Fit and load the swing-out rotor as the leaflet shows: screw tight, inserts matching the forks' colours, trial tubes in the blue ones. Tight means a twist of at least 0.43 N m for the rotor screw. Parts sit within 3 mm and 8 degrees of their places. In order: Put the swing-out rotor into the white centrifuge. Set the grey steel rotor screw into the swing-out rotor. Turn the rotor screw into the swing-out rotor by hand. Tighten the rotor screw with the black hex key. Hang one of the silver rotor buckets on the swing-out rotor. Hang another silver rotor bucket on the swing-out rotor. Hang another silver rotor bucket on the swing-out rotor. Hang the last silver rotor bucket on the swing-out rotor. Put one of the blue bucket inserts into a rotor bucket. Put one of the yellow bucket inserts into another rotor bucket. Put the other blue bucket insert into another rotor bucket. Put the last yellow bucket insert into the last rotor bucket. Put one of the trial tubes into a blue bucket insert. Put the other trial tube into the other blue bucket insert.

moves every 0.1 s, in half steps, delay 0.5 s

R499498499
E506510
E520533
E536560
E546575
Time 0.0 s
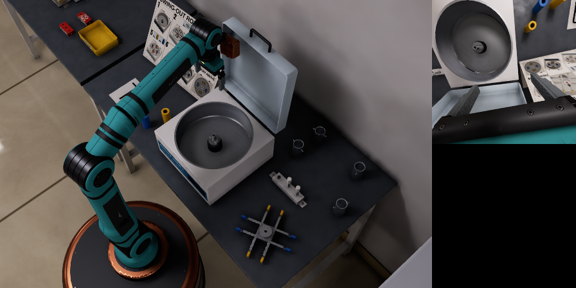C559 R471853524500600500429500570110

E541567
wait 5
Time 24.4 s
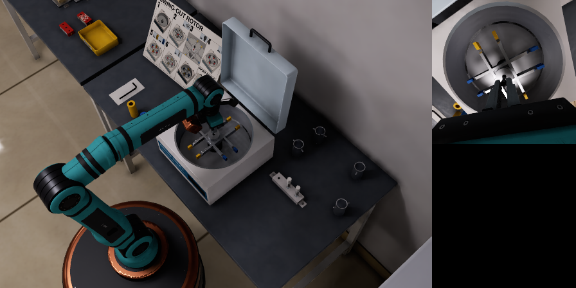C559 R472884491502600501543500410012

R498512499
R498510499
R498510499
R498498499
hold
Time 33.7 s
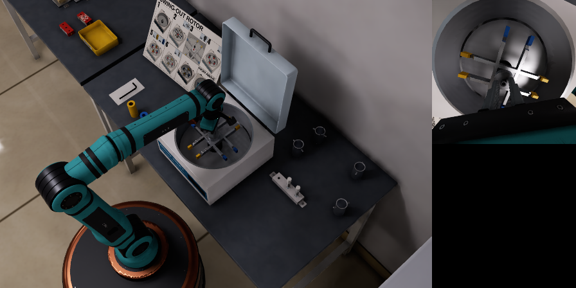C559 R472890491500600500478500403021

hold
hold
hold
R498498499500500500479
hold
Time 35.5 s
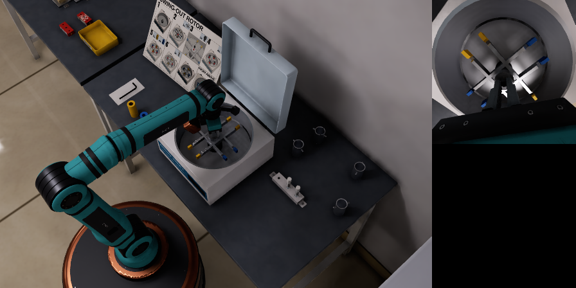C559 R473890491500600500514500401012

R499498499500638500500
R498498499500640500500
R499498497500640500500
R498498498500640500500
R498498498500638500500
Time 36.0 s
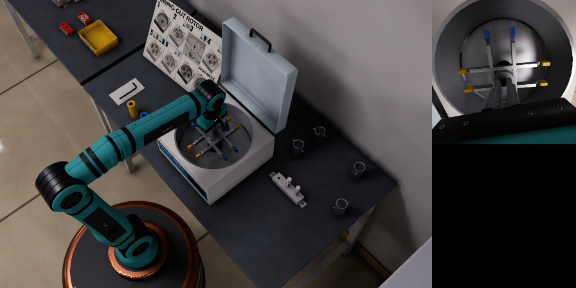C559 R473891491500600500425500433012

R498498498500638498500
R497498499499638498500
R499498498500638500500
R499498499500638500500
R498498499500640500500
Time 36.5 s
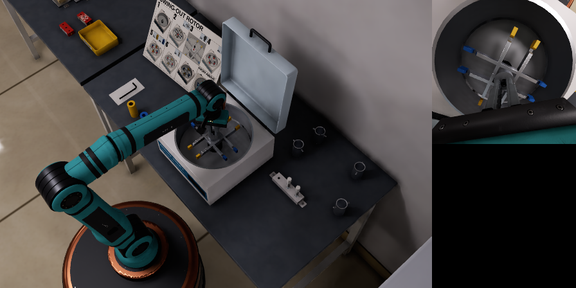C559 R473891491499600500404499528012

R499498497498640499500
R498498498498640500500
R498498498498638500500
R498498499500638500500
R499498498500638500500
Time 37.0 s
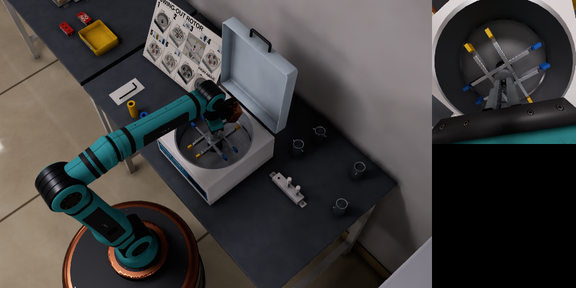C559 R473891491500600501473499596012

R499498498500640500500
R499498499500640500500
R498498499500638500500
R498498499500634500500
R498498498500628500500
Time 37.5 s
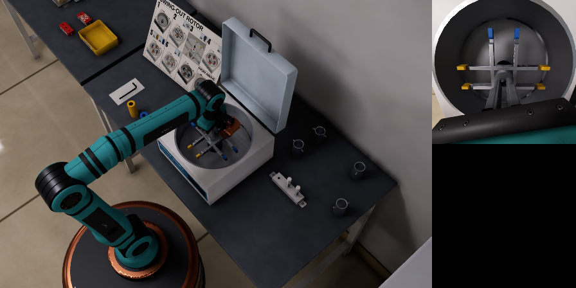C559 R473891491500600500567499574012

R498498498500608500500
R499498498500584500500
R499498498500550500500
R499498498500524500514
R499498498500508500509
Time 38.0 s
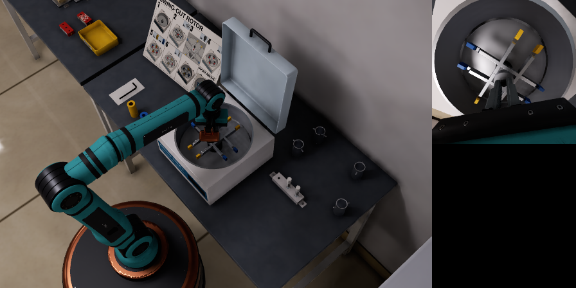C559 R473891491500600500599499483012

hold
hold
hold
hold
R499498498500478500500
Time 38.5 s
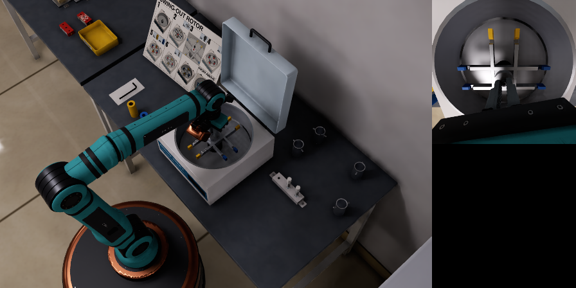C559 R473891491500600500580500439022

R499498498500452500500
R499498498500416500500
R497498499500390500500
R497498499500372500500
R498498499500366500500
R498498498500362500500
R498498498500362500500
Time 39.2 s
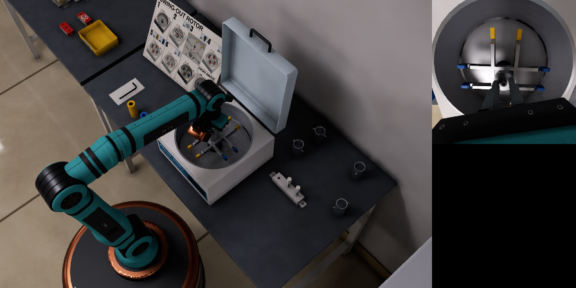C559 R473891491500600500585500447021

R498498499500360500500
R498498499500360500500
R499498499500360500500
R499498498500362500500
R499498498502362499500
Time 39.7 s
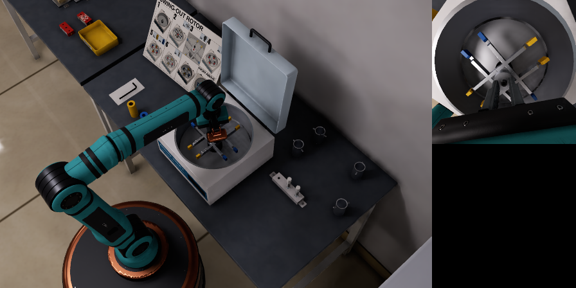C559 R473891491500600500595500532021

R500498500502362500500
R498496498502360500500
R498496500500360500500
R498498499500362500500
R498498499500362500500
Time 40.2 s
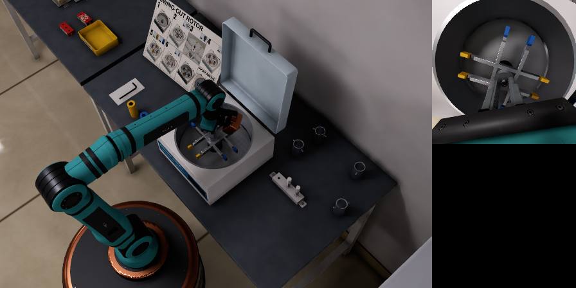C559 R473891491500600499522501597021

R499498499500362500500
R499498498500360500500
R499498498500360500500
R500498498500360502500
R498498498500362502500
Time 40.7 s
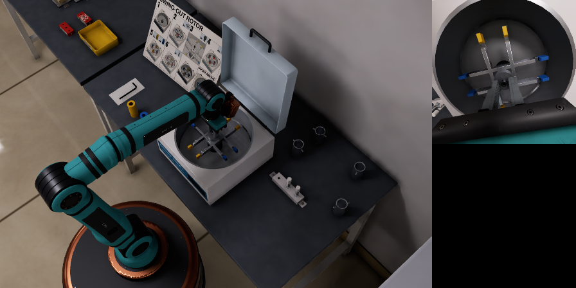C559 R472891491500600500429500570021

R498498500500362502500
R498498499500362500500
R500498500500360500500
R499498499500362500500
R499498498500364500500
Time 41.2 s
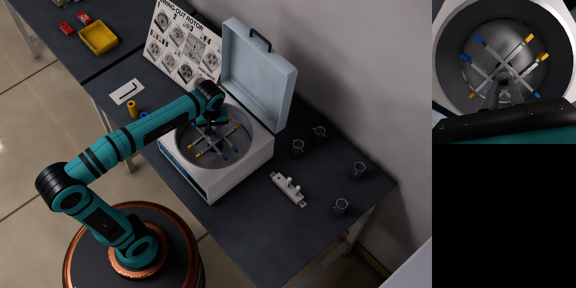C559 R473891491500600500403500477021

R499498498500370500500
R500498500500392500500
R498498500500418500500
R498498500500450500500
hold
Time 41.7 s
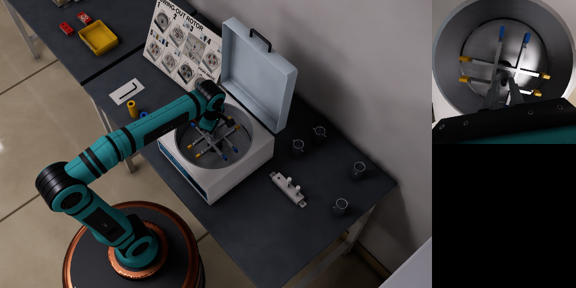C559 R473891491500600500468500405021

hold
hold
hold
R498498499500500500479
hold
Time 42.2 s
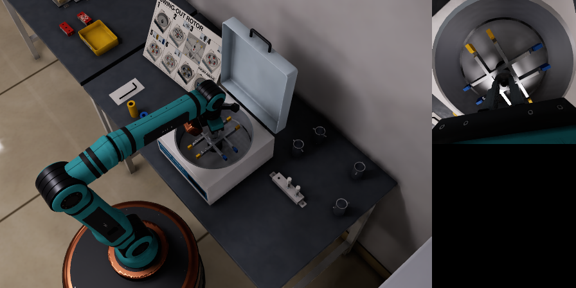C559 R473891491500600500540500409021

hold
hold
hold
hold
R498498499500522500500
R498498499500548500500
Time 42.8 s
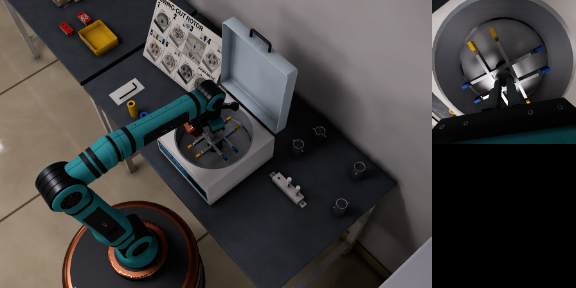C559 R473891491500600500544500410012

R498498499500584500500
R498498499500608500500
R498498500500626500500
R498498498500634500500
R498498498500638500500
R499498498500640500500
R499498498499640498500
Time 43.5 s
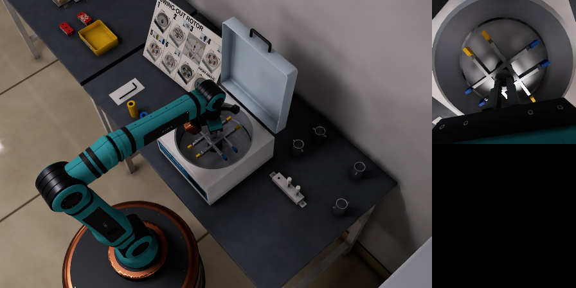C559 R473891491500600500522500403012

R499498499499640499500
R498498499500638497500
R498498499501638498500
R498498500500638498500
R498498500500640498500
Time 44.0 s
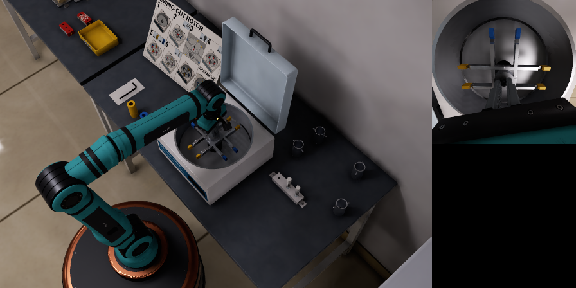C559 R473891491500600500433500426012

R498498498500640498500
R499498498500638500500
R499498498502638499500
R499498499500638500500
R498498499498640499500
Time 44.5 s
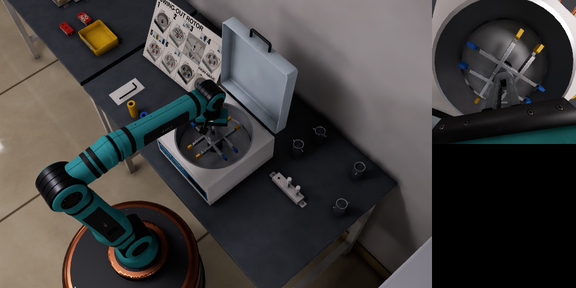C559 R473891491500600500402500518012

R498498499498640499500
R498498500498640500500
R498498498500638498500
R500498498500638500500
R499498498500638500500
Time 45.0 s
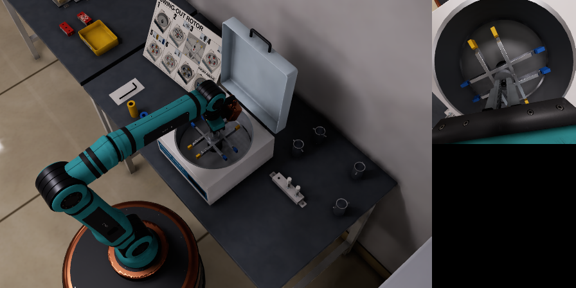C559 R473891491500600500463500593012

R499498498500638500500
R499498499500640500500
R498498499500638500500
R498498499500636500500
R498498500500630500500
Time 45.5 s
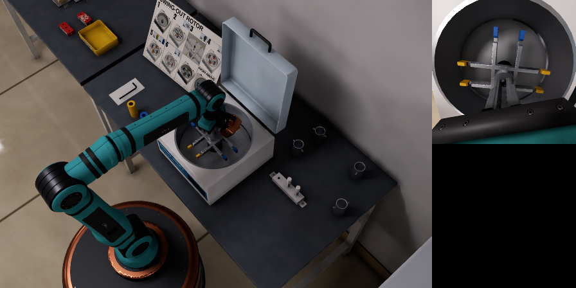C559 R473891491500600500559500580012

R498498498500608500500
R499498498500582500500
R499498498500550500500
R499498498500524500514
R499498498500508500509
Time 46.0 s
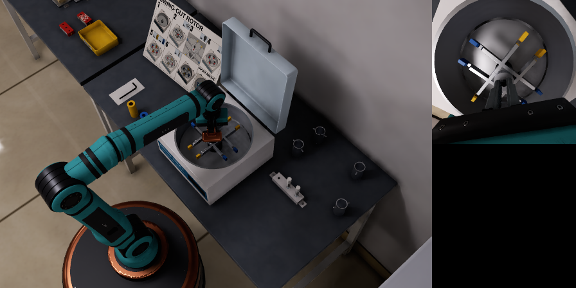C559 R473891491500600500600500493012

hold
hold
hold
hold
R499498498500478500500
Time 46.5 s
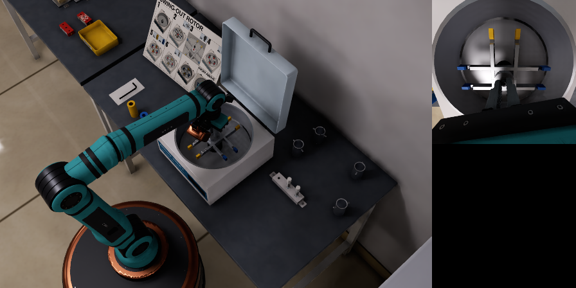C559 R473891491500600500580500440020

R499498498500452500500
R499498498500416500500
R497498499500392500500
R497498499500374500500
R498498499500366500500
R498498498500362500500
R500498500500360500500
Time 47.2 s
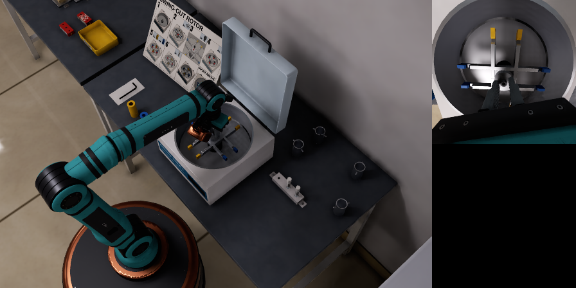C559 R473891491500600500585500448021

R498498499500360500500
R498498499500360500500
R499498499500362500500
R499498498502362499500
R499498498502362499500
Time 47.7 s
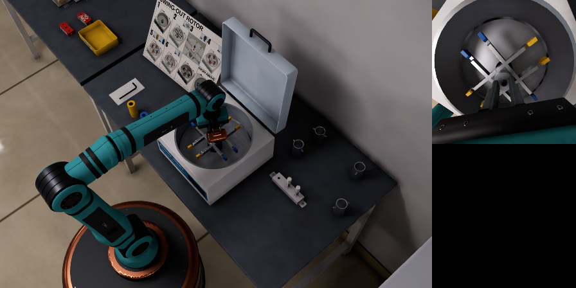C559 R473891491500600500595500532021

R498498499502360500500
R498498498500360500500
R498498500500360500500
R498498499500362500500
R498498499500362500500
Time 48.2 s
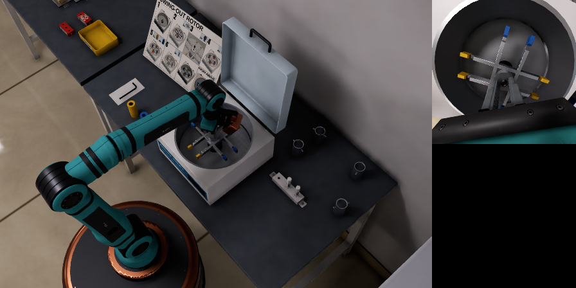C559 R473891491500600500523501597021

R499498499500362500500
R499498498500362500500
R499498498501360502500
R500498498500360502500
R500498498500360502500
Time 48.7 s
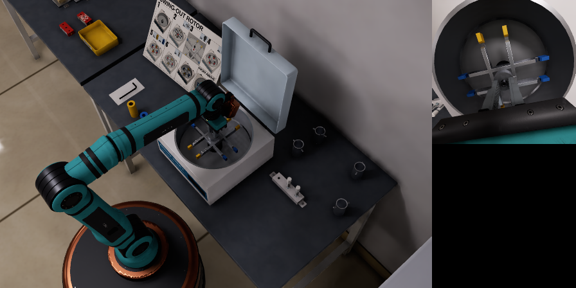C559 R473891491500600500429500570021

R500498500500362500500
R498498499500362500500
R498498499500362500500
R499498499500362500500
R499498498500364500500
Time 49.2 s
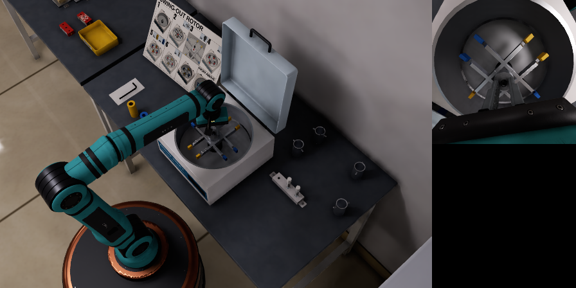C559 R473891491500600500403500477021

R497498499500370500500
R498498500500392500500
R498498500500418500500
R500498500500450500500
hold
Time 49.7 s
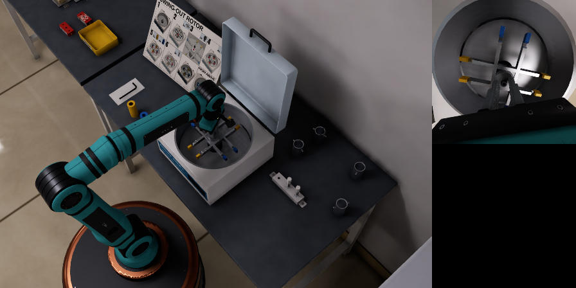C559 R473891491500600500468500405021

hold
hold
hold
R498498499500500500479
hold
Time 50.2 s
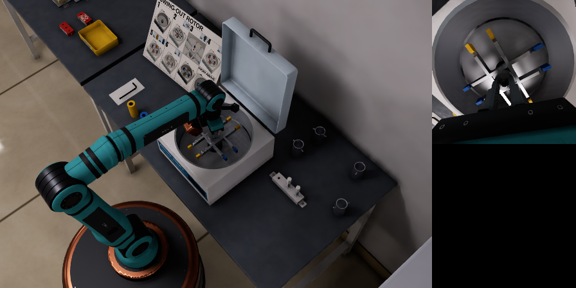C559 R473891491500600500540500409021

hold
hold
hold
hold
hold
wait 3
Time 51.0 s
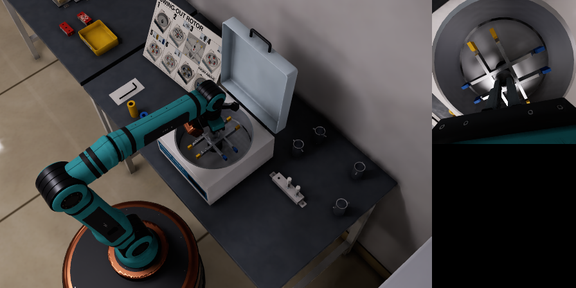C559 R473891491500600500544500410012

R498498499500522500500
R498498499500548500500
R498498499500584500500
R498498499500608500500
R498498500500626500500
R498498500500634500500
R498498500500638500500
R498498501500640500500
R498498501502640499500
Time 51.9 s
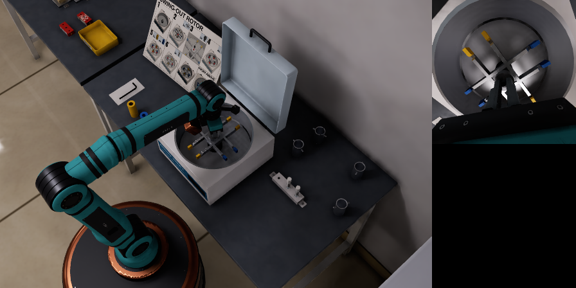C559 R473891491500600500522500403012

R499498501501640499500
R499498502501638498500
R500498500501638498500
R500498500500638498500
R500498500500640498500
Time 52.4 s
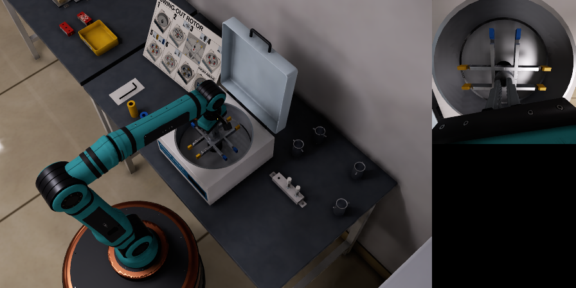C559 R473891491500600500433500426012

R500498500500640498500
R500498500499640498500
R500498500501638497500
R500498500500638497500
R500498500499638497500
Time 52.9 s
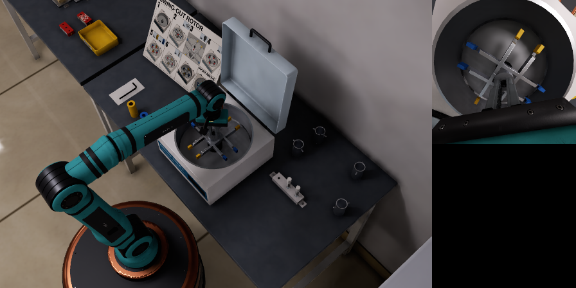C559 R473891491499600500402500518012

R500498500499640497500
R500498500500640498500
R500498500500638500500
R500498500500638500500
R500498500500638500500
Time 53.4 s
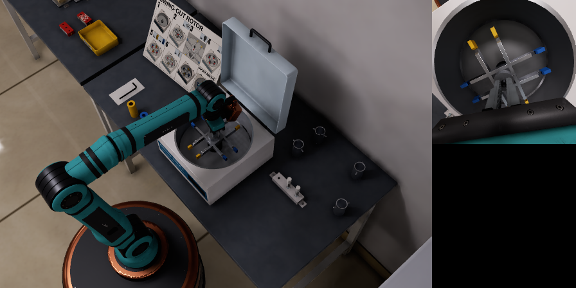C559 R472891491499600500463500593012

R502498499499640498500
R500498497500640500500
R499498497500638500500
R499498497500636500500
R498498498498628500500
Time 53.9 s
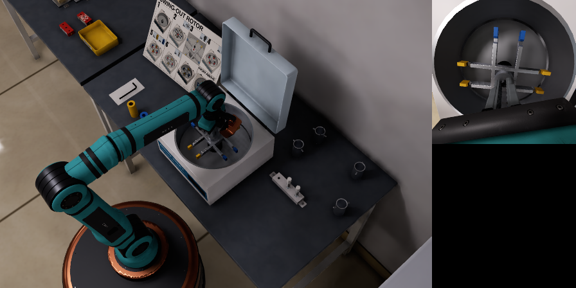C559 R472891491500600500559500581012

R498498498498608500500
R499498498500582500500
R499498498500550500500
R499498498500524500514
R499498498500508500509
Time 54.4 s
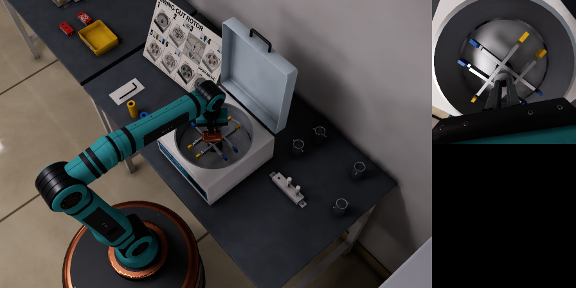C559 R473891491500600500600500493012

hold
hold
hold
hold
R499498498500480500500
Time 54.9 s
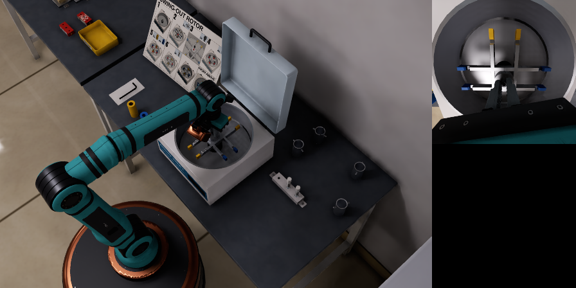C559 R473891491500600500580500440020

R499498498500458500500
R499498498500426500500
R497498499500402500500
R497498499500382500500
R497498499500372500500
R498498498500368500500
R498498498500366500500
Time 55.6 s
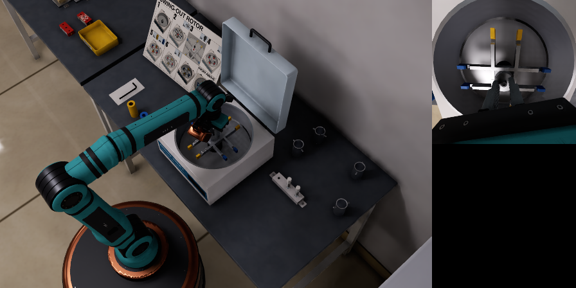C559 R473891491500600500585500447021

R498496499500366500500
R498496499500366500500
R498498499500372500500
R499498499501382499500
R499498498502406499500
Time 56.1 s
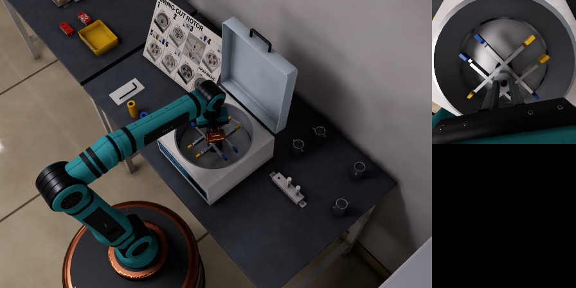C559 R473891491500600500597500525021

R499498498502430499500
R500498498500460500500
R498498498500480500500
hold
hold
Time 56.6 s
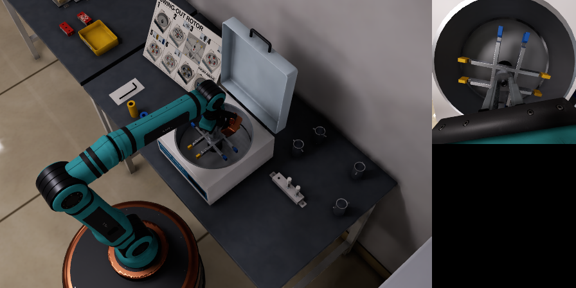C559 R473891491500600499536501593021

hold
R500498500
hold
hold
R498498498500500500479
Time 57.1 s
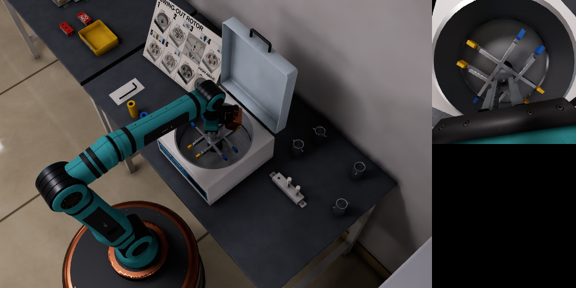C559 R473891491500600500504500600021

R498498498
hold
hold
hold
hold
R498498500500520500500
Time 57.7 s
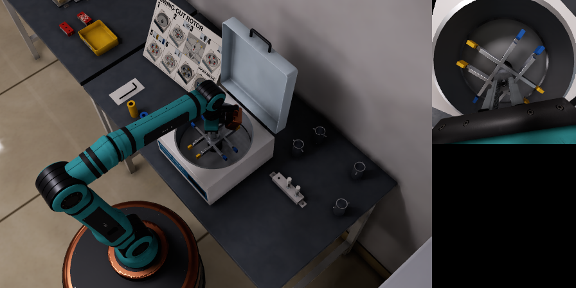C559 R473891491500600500504500600013

R498498498500542500500
R498498498500574500500
R498498498500598500500
R498498499500618500500
R497498499500628500500
R497498499500632500500
R499498499500634500500
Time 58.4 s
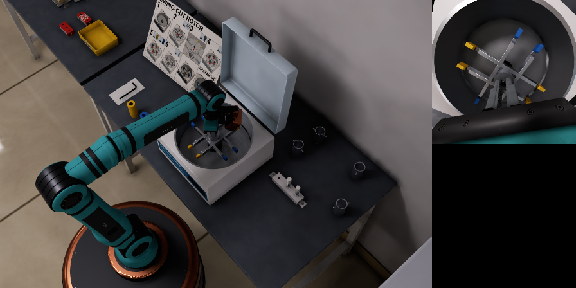C559 R473891491500600500513500599011

R498498499500634500500
R498500499500634500500
R498500500500628500500
R498500500500618500500
R500500500500596500500
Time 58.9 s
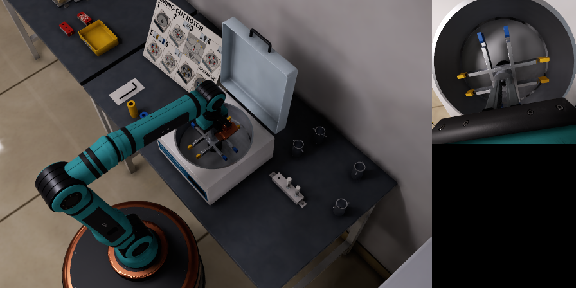C559 R473891491500600500581500558011

R500500500500572500500
R500500500500542500500
R499500498500522500514
R499500498500506500509
hold
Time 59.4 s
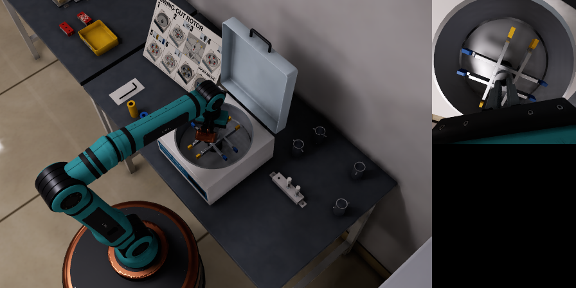C559 R473891491500600500595500469012

hold
hold
hold
R491476504500494500500
R480458513500484500500
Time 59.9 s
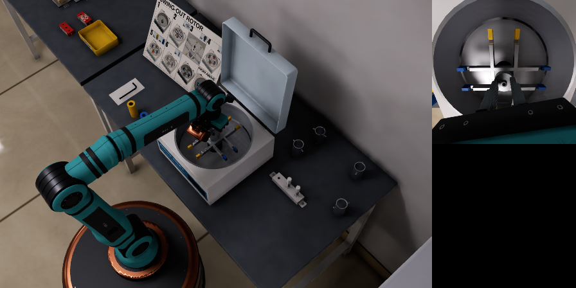C559 R473891491500600500579500439023

R446454538500456500500
R412468563500428500500
R385488584500404500500
R371502592500392500500
R366512596501386502500
R365518598500386502509
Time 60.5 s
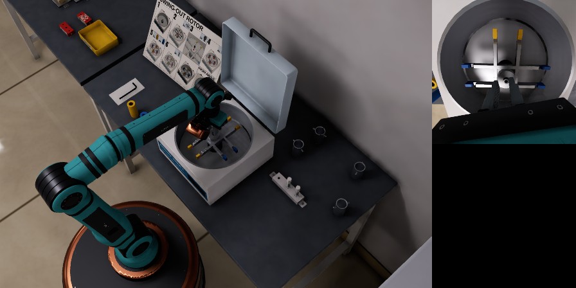C559 R471887493500600500583500444021

R366520599502386502500
R365522598502386502500
R364524597501386503500
R365526598501386503500
R365528599500386503500
